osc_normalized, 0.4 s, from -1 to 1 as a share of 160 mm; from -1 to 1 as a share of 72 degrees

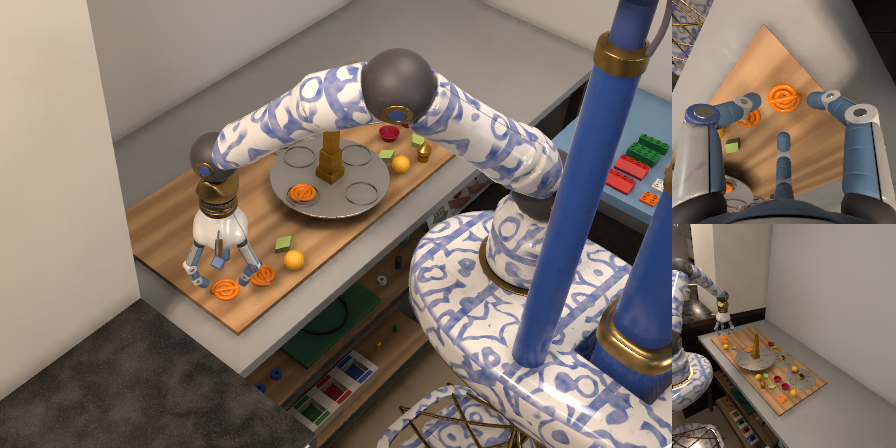R 413 357 66, 0 0 -100, 94 34 0, 58, tips 0 -37 146, 33 18 147, -32 18 146. Base. Camera -419 944 1188, 50 -51 -71, -69 -72 4

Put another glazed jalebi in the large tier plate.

[0.009, -0.011, -0.160, 0.000, 0.000, 0.000, 0.18, 0.000, 0.000, 0.000, 0.000, 0.000, 0.000, 0.000, 0.000, 0.000, 0.000, 0.000, 0.000]
